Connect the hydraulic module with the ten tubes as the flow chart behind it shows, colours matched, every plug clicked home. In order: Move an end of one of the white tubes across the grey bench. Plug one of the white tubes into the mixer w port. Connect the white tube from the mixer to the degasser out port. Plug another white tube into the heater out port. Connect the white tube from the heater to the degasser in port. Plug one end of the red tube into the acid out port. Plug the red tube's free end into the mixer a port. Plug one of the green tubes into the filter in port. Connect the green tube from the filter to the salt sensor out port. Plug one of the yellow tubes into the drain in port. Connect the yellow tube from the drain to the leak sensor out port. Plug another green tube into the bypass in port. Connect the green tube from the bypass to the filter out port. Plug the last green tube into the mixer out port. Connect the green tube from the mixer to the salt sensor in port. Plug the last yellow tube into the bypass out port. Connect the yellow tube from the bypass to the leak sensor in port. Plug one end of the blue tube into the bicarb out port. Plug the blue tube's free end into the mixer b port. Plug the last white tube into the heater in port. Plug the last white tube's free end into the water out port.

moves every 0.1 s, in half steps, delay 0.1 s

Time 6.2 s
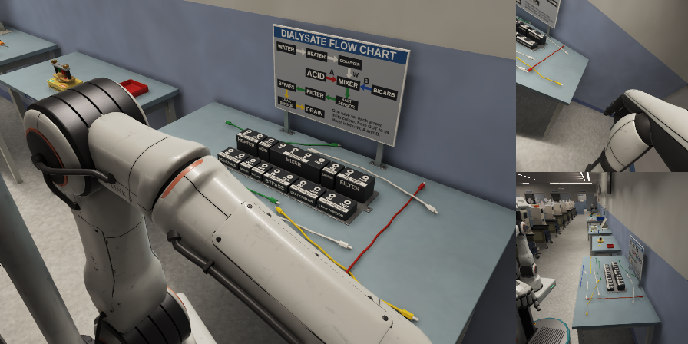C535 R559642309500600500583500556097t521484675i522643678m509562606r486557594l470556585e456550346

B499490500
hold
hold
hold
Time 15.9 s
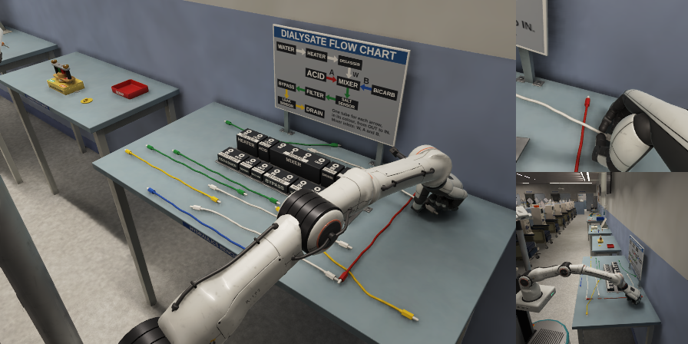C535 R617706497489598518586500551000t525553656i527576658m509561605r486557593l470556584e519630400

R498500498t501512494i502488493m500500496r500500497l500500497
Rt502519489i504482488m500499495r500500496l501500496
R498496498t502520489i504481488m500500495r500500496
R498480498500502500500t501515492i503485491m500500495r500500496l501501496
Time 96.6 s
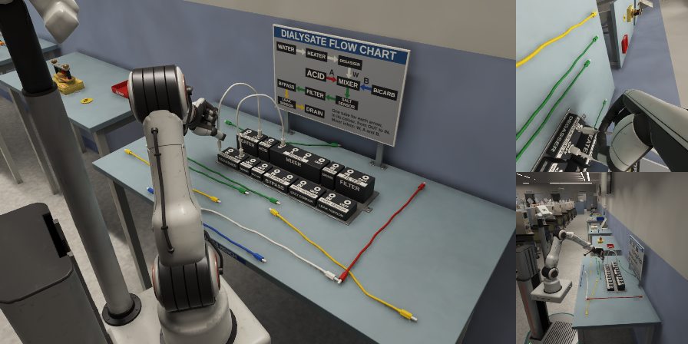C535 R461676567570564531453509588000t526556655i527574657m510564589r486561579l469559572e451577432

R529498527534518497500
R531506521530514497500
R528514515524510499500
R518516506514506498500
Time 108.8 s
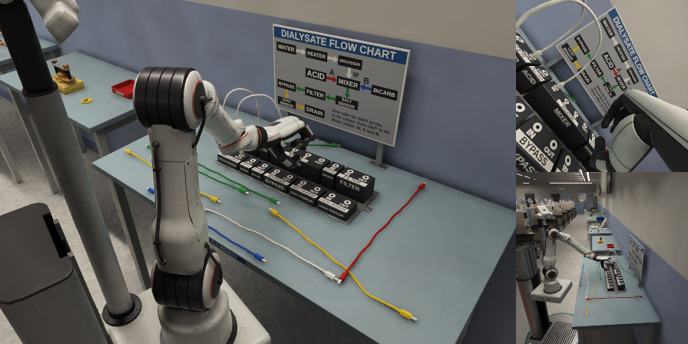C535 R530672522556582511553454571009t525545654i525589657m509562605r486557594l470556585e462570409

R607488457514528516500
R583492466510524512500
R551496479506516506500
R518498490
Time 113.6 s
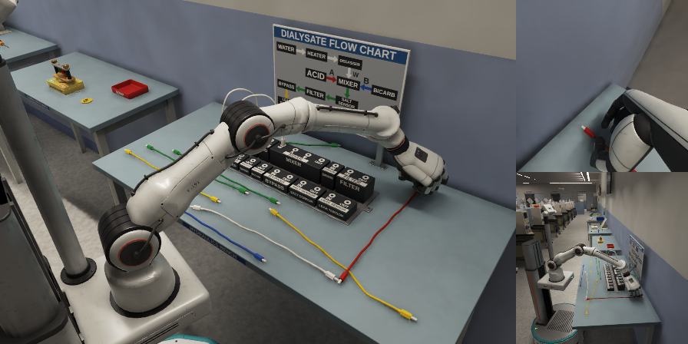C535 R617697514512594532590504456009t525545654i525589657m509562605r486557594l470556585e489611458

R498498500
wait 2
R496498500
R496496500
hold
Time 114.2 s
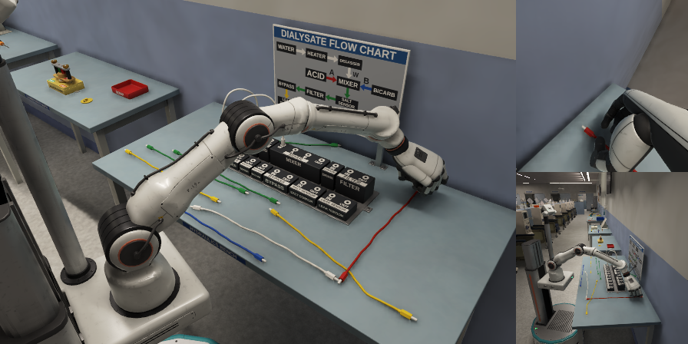C535 R617697514512594532590504456009t525545654i525589657m509562605r486557594l470556585e488610458

hold
R498498500
hold
R498504500
R498514498
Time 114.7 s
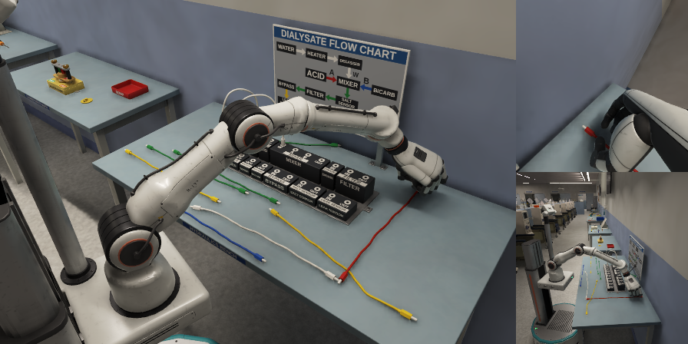C535 R616697514512594532590504456009t525545654i525589657m509562605r486557594l470556585e488610458

R498524498
R500530498502502498500
R500530498
R498526498
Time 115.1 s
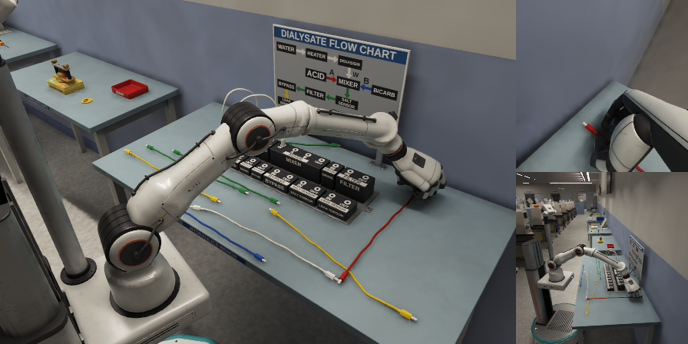C535 R617703514513594533589503455009t525545654i525589657m509562605r486557594l470556585e489612458

R498516498
R498510498
R498506498
hold
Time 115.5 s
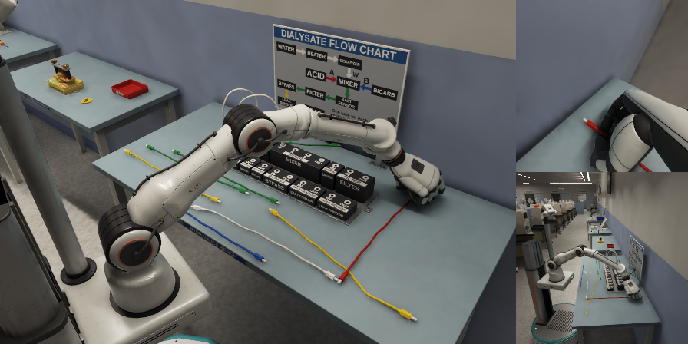C535 R617706514513594533589503455009t525545654i525589656m509562605r486557594l470556585e490613458

hold
R498502498t499504500i500496500
hold
R498504498t500504500i500496501
Rt500503500i500496501
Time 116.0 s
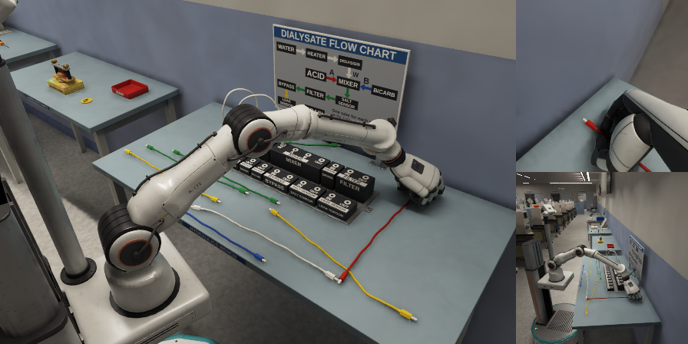C535 R617707514513594533589503455004t524548654i525585656m509562605r486557594l470556585e490613458

Ri500496500
Rt500503500i500495500
Rt500503500i500496500
Rt500503500i501496500
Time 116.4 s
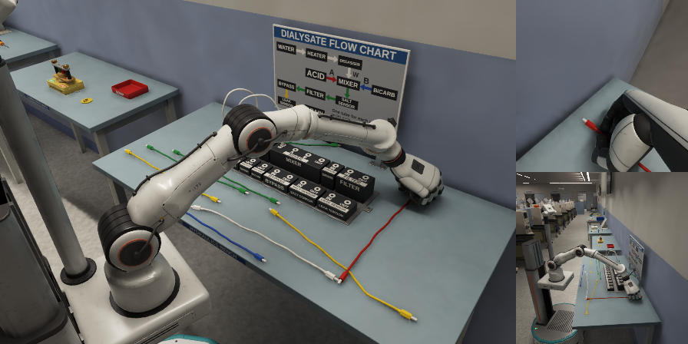C535 R617707514513594533589503455000t525551654i526581656m509562605r486557594l470556585e490613458

R498502500t500503500i501496500
Rt500503501i501496501
R498494500t500503500i500496500
R498486500t500504500i500495500
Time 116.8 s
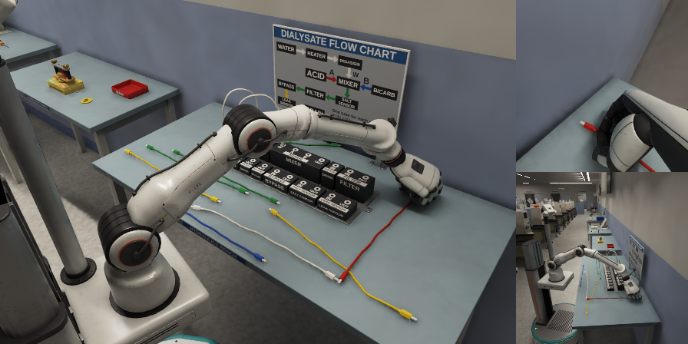C535 R617706514513594533589503455000t525554655i527578657m509562605r486557594l470556585e490613458

R498470500t500505500i500494499
R498456498t500501499i500498499
R498452498t501509495i502491495m500500498r500500498l500500498
R500460498t502516491i503484490m500499495r500500496l501500496
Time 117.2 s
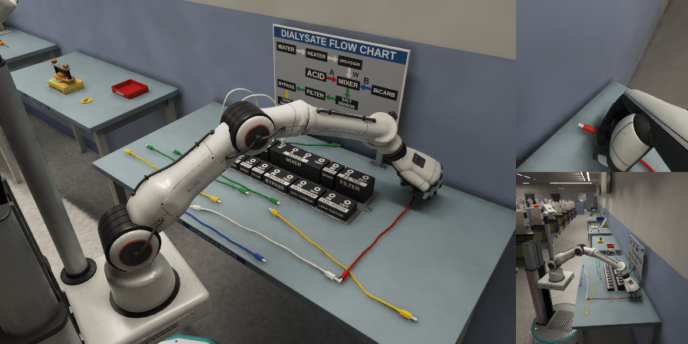C535 R616700514513594533589503455000t524554656i526577658m509562605r486557594l470556585e489611458

R500474500t503521489i504480488r500500496
Rm500500495r500500496l501501496
Rm500500495r500500496l501501496
Rr500501496
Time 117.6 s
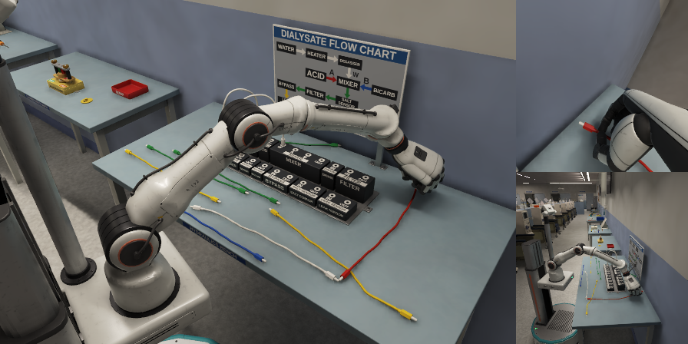C535 R617696514513594532589503455000t525557655i527574657m509561599r486557588l470557580e488610457

R498498498m500500496r500501496l500501497
Rm500500496r500501496l500501497
R490490500498498500500m500500496r500501496l500501497
R476474505496494500500m500501496r500501497l500501497
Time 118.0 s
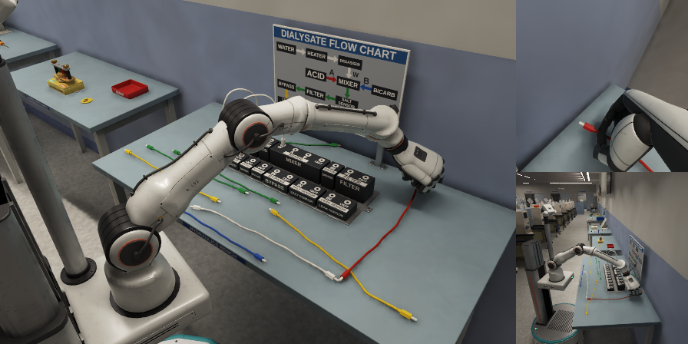C535 R616696514513594532589503455000t525557655i527574657m509561594r486558583l470558575e488610457

R456454513492490500500r499501497
R438436516488486502500m500502498r499502498l500501498
R419424522486482502500m500502498
R407416526484478502500r500502499
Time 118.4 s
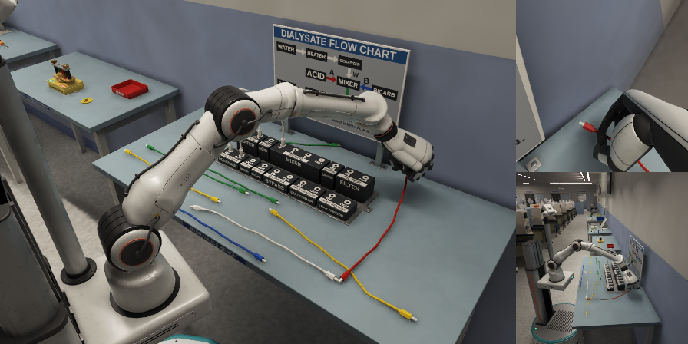C535 R606685517510596527593500463000t525557655i527574657m509563590r486559580l469559573e481601457

R397418527482478504500r500502499
R393424525482478504500
R385430527482478502500
R383434527480478501500
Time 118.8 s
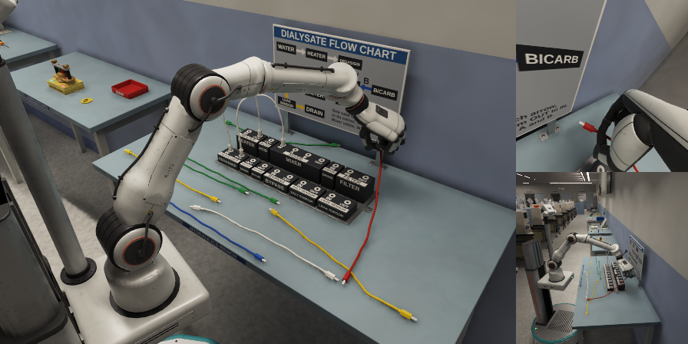C535 R583669522507598516598497478000t525557655i527574657m509564589r486561579l469559572e466587454

R377440531478478503500
R375448529478480503500
R373456529480480501500
R373462527480480501500
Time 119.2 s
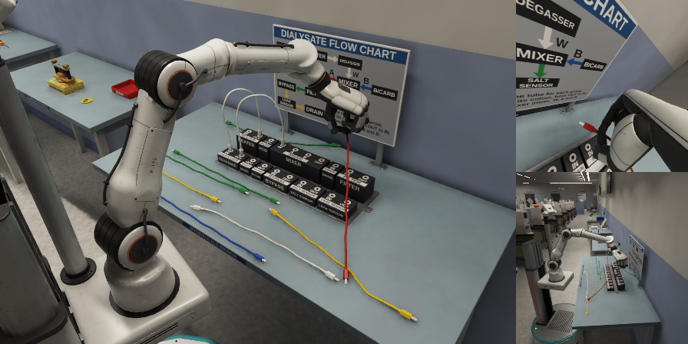C535 R557657528506600502600494494000t525557655i527574657m509564589r486561579l469559572e450578451

R371466525480482501500
R369470525478484501500
R367474525478484501500
R365476521478484501500
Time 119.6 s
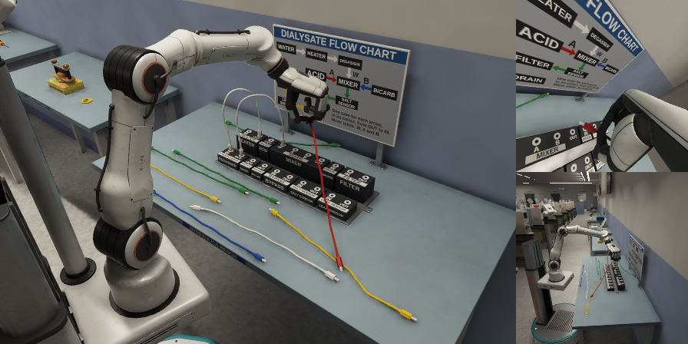C535 R529650533509599488599492508000t525557655i527574657m509564589r486561579l469559572e438573447

R363480518476482499500
R365482521474484497500
R365486525472484497500
R365490531470484495500
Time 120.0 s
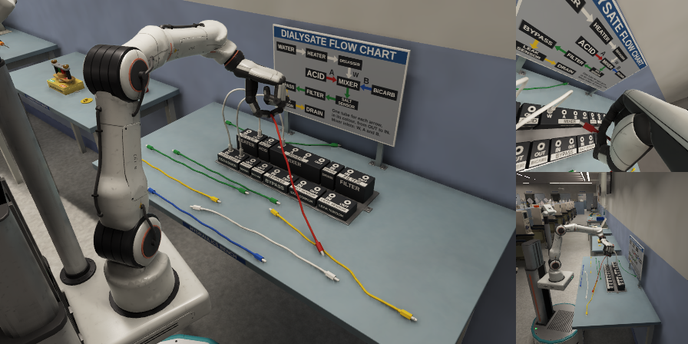C535 R501646537514595473597491521000t525557655i527574657m509564589r486561579l469559572e429571445

R365496539466484493500
R369504551464484491500
R378510567466484489500
R388516583468482489500
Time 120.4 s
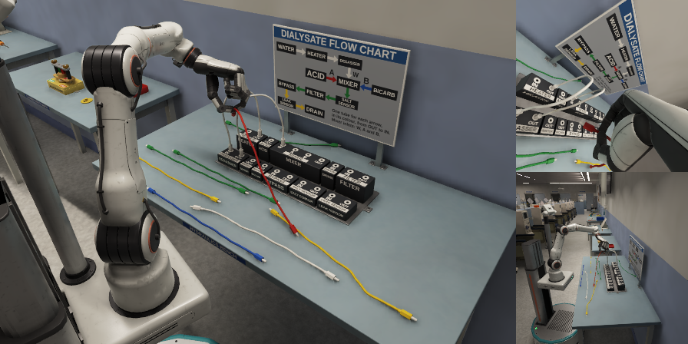C535 R473644546526585454593490535000t525557655i527574657m509564589r486561579l469559572e423574455

R405522596470480487500
R429526608474478487500
R457526615478476487500
R493520618482474488500
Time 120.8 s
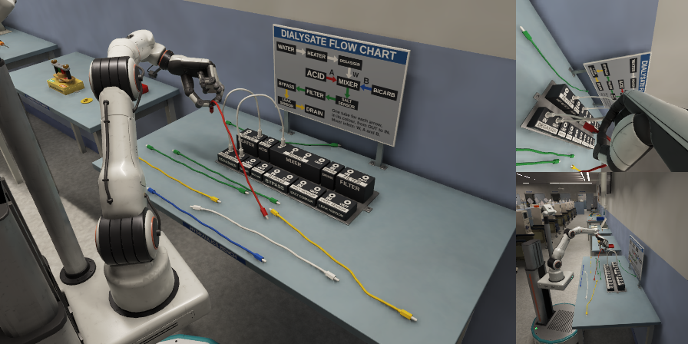C535 R456648567542571443585490551000t525557655i527574657m509564589r486561579l469559572e415588478

R527518613484474486500
R563520598482476482500
R594524570479480479500
R617528533476488481500
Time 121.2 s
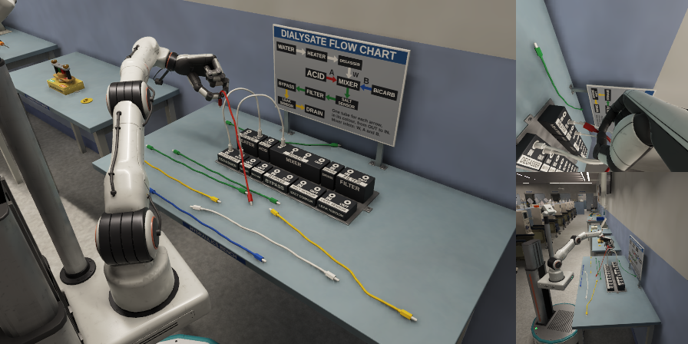C535 R465651590560556442574489566000t525557655i527574657m509564589r486561579l469559572e413611498

R626534499476496485500
R621542467476502489500
R609548445476506491500
R592546434480508495500
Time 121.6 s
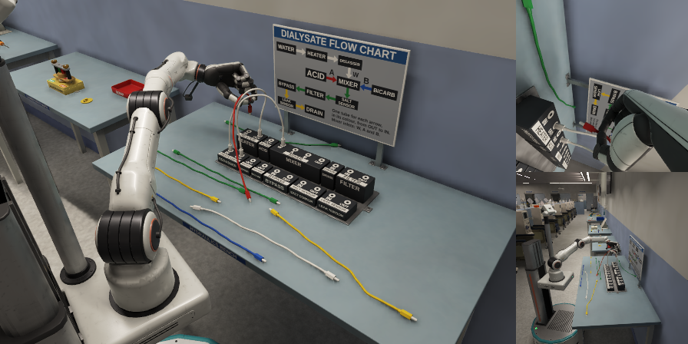C535 R490659587564538433573495568000t525557655i527574657m509564589r486561579l469559572e422620503

R570542438484508498500
R545536449488506498500
R529530463492504500500
R515520478496502500500
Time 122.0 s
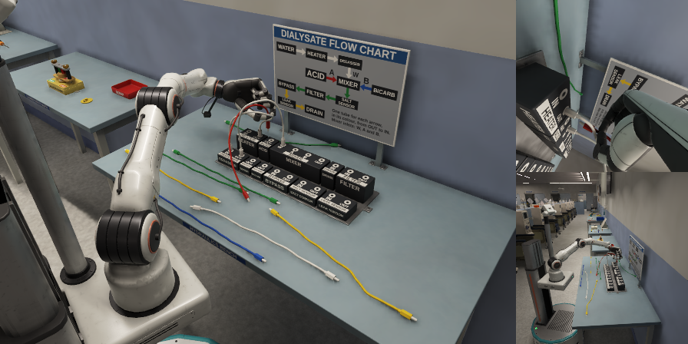C535 R504667576561529426577501564000t525557655i527574657m509564589r486561579l469559572e429617501

R506512490
hold
hold
R500498496
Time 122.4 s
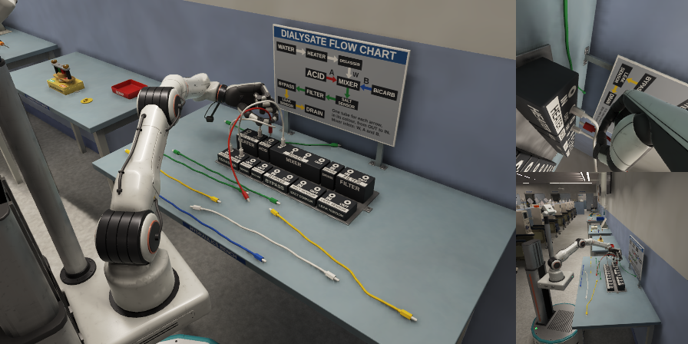C535 R505670574561528425577502564000t525557655i527574657m509564589r486561579l469559572e430617501

hold
hold
hold
hold
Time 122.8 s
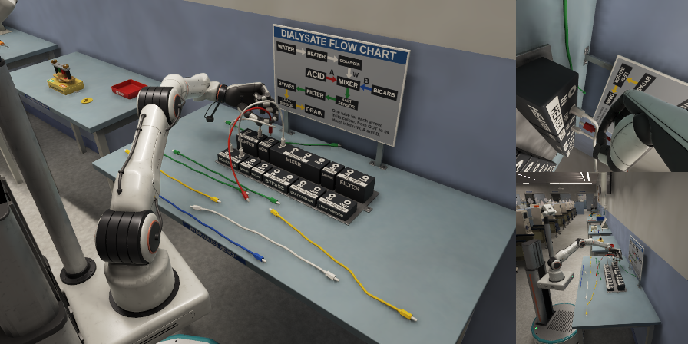C535 R505670574561528426577502564000t525557655i527574657m509564589r486561579l469559572e430616501

hold
hold
hold
hold
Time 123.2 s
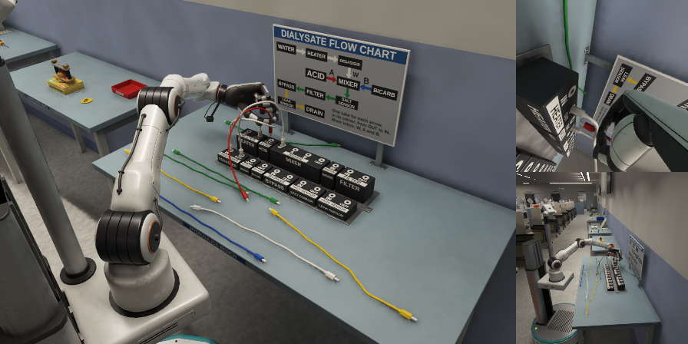C535 R505670574561528426577502564000t525557655i527574657m509564589r486561579l469559572e430616501

hold
hold
hold
hold
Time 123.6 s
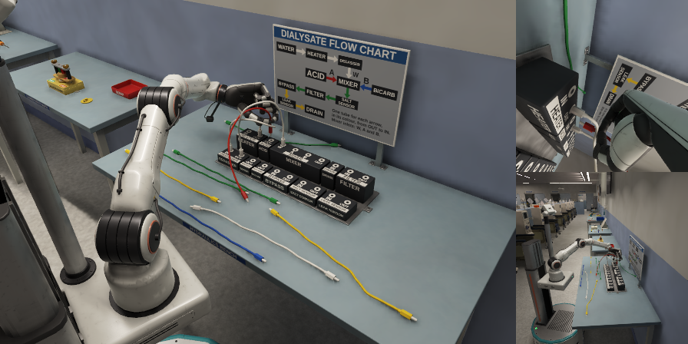C535 R505670574561528426577502564000t525557655i527574657m509564589r486561579l469559572e430616501

hold
hold
hold
hold
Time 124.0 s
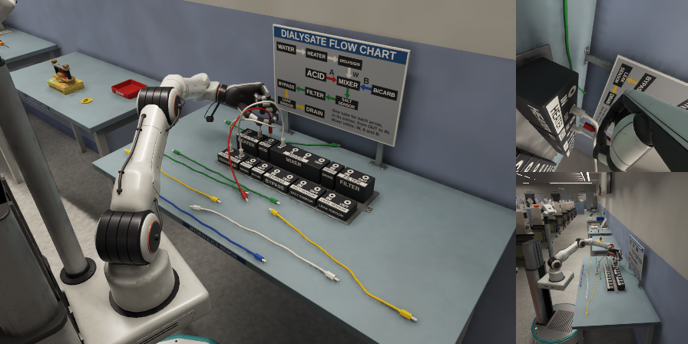C535 R505670574561528426577502564000t525557655i527574657m509564589r486561579l469559572e430616501

R500504494498500498500
R500512492494500494500
R500518494
R500518496
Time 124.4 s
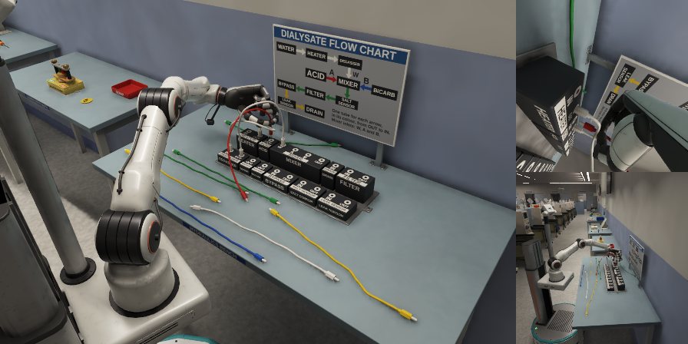C535 R505671573561525425577502564000t525557655i527574657m509564589r486561579l469559572e430618501

R500514496
R500514496
hold
hold
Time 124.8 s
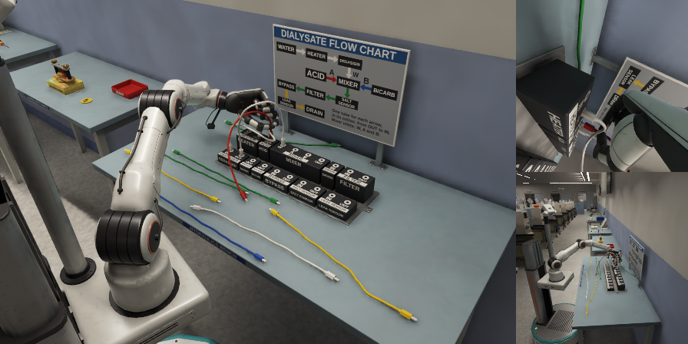C535 R505675573561524425577502564000t525557655i527574657m509564589r486561579l469559572e430619502

hold
R500506496
R500512496
R500516496
R500520496
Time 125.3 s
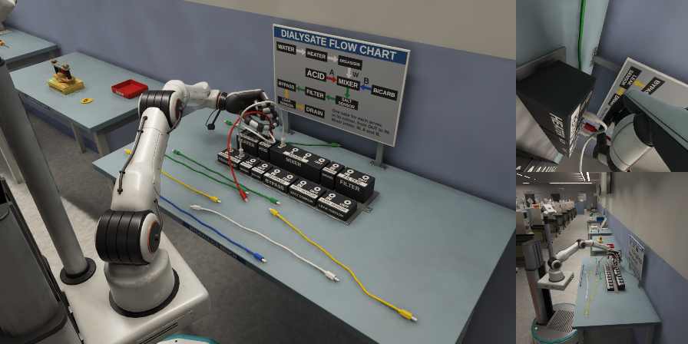C535 R505675573561524425577502564000t525557655i527574657m509564589r486561579l469559572e430620502

R500520496
R498524494
R498528494
R498530494
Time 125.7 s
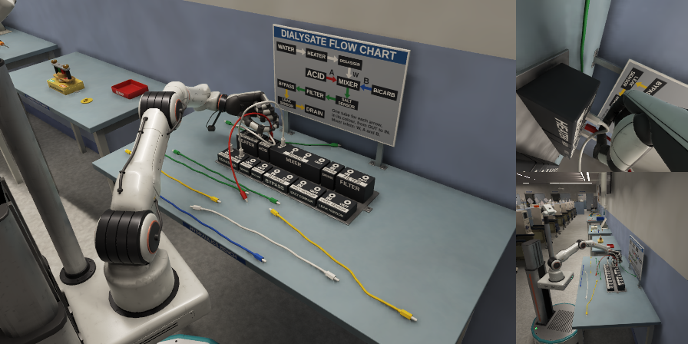C535 R505677574562525425577501564000t525557655i527574657m509564589r486561579l469559572e430621503

R500530494
R500532494
R500532492t502517491i503484490
R500530492t503514492i503487492m500500501r500500501l501500501
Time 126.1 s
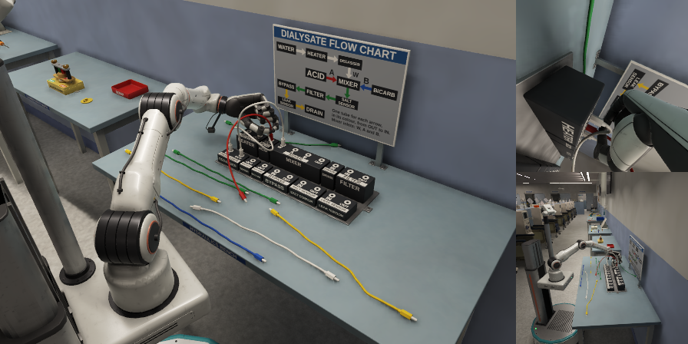C535 R505679574562525426577501564000t523557655i527574657m509564589r486561579l469559572e430622503

Rt503511494i502489494m500499502r500499502l501499502
Rt503508496i501492496m500499504r500499503l501499503
R500522490t505505498i501495498m500499505r500498504l501498503
R500506490t506504498i501496498m500499506r500498505l501498504
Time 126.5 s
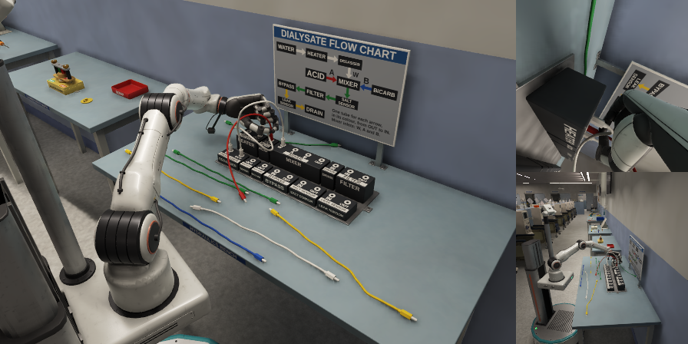C535 R505680574562525426577501564000t519556655i527574657m509563591r486560581l469559574e430622503

R500486490m500499506r500499504l501499504
R502486490t507505498r500499503
R502490492m500500503r500500502l500500502
Rt505506498
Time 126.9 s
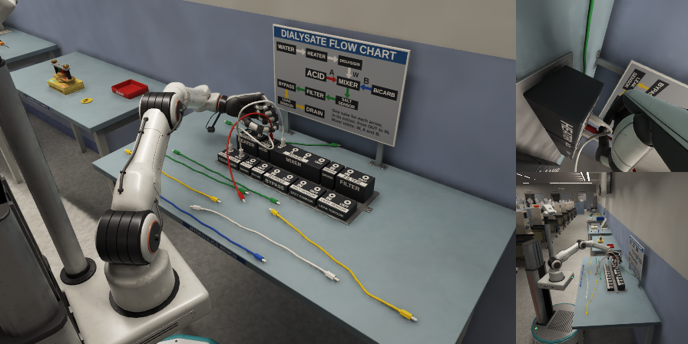C535 R505678574561525425577502564000t520555655i527574657m509562598r486559587l470557579e430621503

Rt505507497i500494497
R500498496i501494497m500500499
Rt505508497i501493497r500500499l501500499
hold
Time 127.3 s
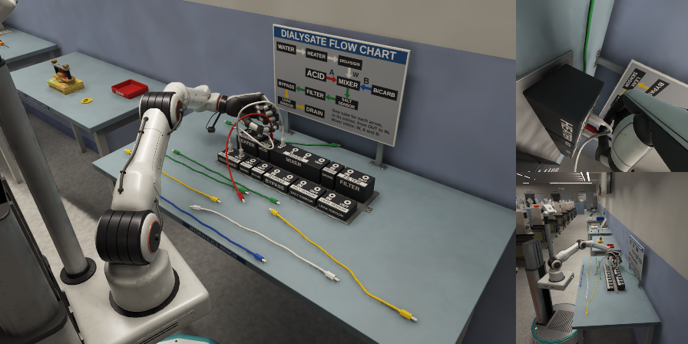C535 R505678573561524425577502563000t520556655i527574657m509562599r486558588l469557580e430621503

R500496496t505510496i501491495m500501499
Ri502491495r499500499l500500499
Rt505507496i501494496r499500500l501500500
Rt505499498i500503498m499500503r500500503l500500502
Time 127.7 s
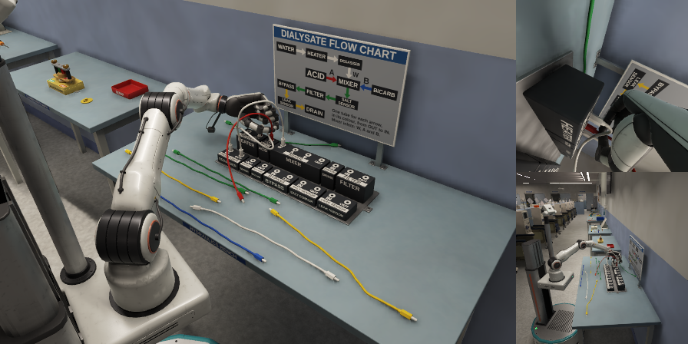C535 R505678574561524425577502563000t520555655i526575657m509562597r486558587l470557579e430621503

Rt504492499i498511499m499499507r500499507l501499506
Rt504490500i498513500m499499507
Rt502490501i498511501r500500503
Rt502493501m500500502r500500501l500500501
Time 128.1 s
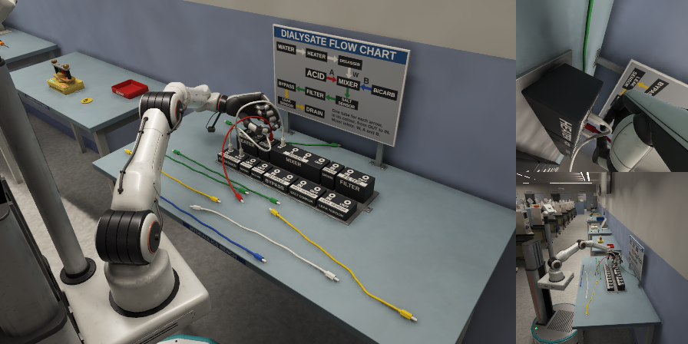C535 R505678573561524425577502563003t523549654i525584656m509562604r486557593l470556584e430621503

Ri500501500
hold
hold
hold
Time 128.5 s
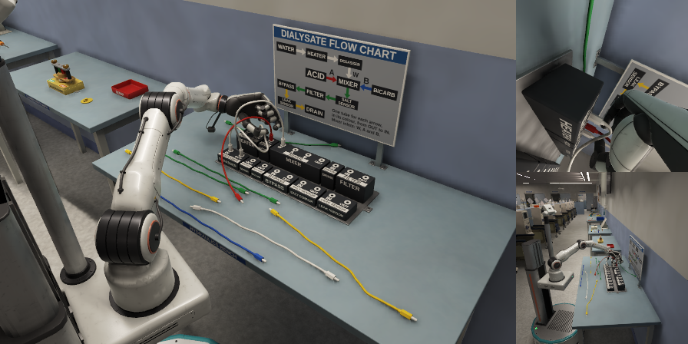C535 R505678573561524425577502563012t525542654i525589657m509561605r486557594l470556584e430621503

R492494506t501501501
R484488518
R473474527
R471456531t500502499
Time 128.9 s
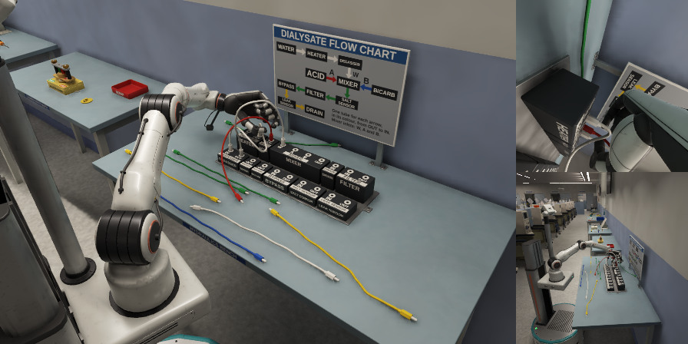C535 R503677576561524425577502563012t525542656i525589657m509561605r486557594l470556584e429623504

R477424523t500503498
R488396512t501505498
R496376502t501504498
R500368498t500501500
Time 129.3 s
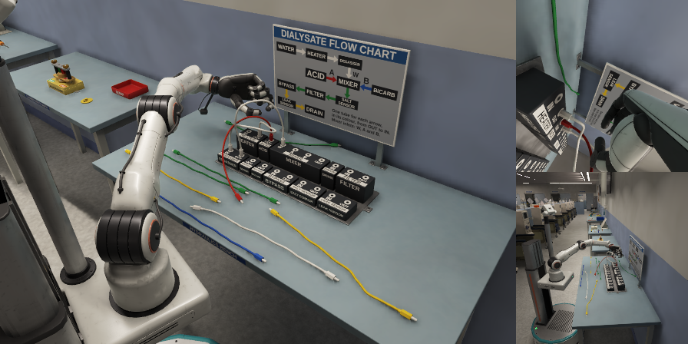C535 R499659581562524425577502564009t525545655i525589657m509561605r486557594l470556584e427624505

R502368496
R502382496
R512468496
R522562497500500496500
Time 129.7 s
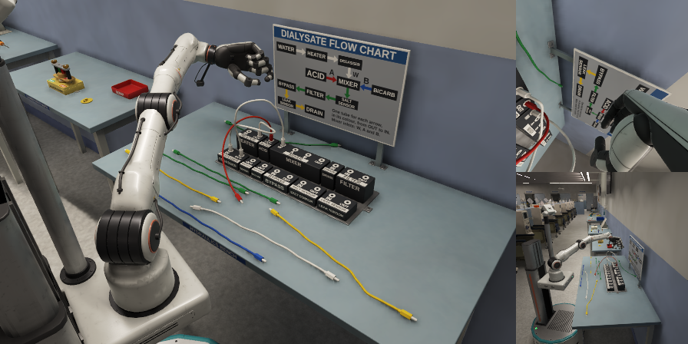C535 R499634581561526425577502564008t525545655i525589657m509561605r486557594l470556584e427622504

R534612493500500494500
R542606487506502494500
R566556488520504493500
R584492490532506491500
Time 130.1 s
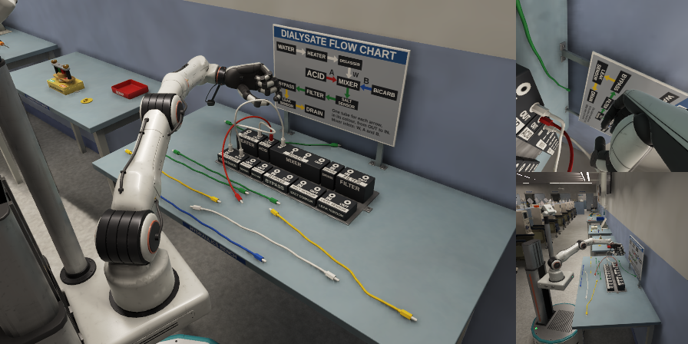C535 R508655579561525425578497562008t525545655i525589657m509561605r486557594l470556584e430622504

R580430482540512489500
R563400470540518487500
R541400445542526487500
R526424419544534489500
